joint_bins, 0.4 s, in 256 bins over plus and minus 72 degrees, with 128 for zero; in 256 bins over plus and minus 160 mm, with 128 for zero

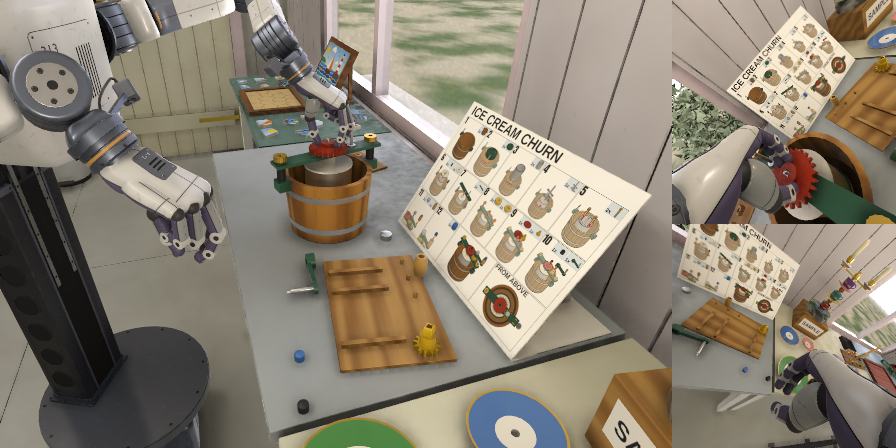R joints 93 82 -86 128 68 -69 48, 472 -326 1013, 0 0 -100, 100 4 0, 16, tips 15 31 124, 23 62 125, 6 62 125, -10 40 66, -22 39 59. L joints 106 41 -110 112 60 -68 82, 570 141 980, 1 1 -100, -100 -3 -1, 27, tips 14 -25 124, 24 -66 125, 6 -68 125, -10 -43 56, -22 -41 51. Torso joints 673. Base. Camera 724 -758 1341, -13 84 -53, 99 15 0

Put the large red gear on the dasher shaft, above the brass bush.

128 128 128 128 128 128 128 43 128 128 128 128 128 128 128 128 128 128 128 128 128 128 128 129 127 126 128 128 130 129 80 128 129 128 129 127 127 128 128 128 128 128 128 128 128 128 128 128 128 128
